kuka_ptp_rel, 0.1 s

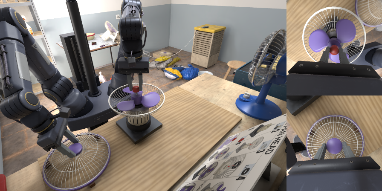R joints -27 13 -47 109 15 53 92, 425 -263 100, 19 33 -92, 87 -49 0, 51. L joints -43 26 -11 80 -12 86 173, 424 28 233, 0 0 -100, -68 -73 0, 28. Torso joints 508. Base. Camera 881 -280 565, -66 50 -56, 62 78 -4

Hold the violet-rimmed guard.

R: GRIP(41.3)
L: PTP_REL {A1 0.06, A2 0.04, A3 -0.02, A4 0.23, A5 0.00, A6 -0.29, A7 -0.01}
L: GRIP(1.0)
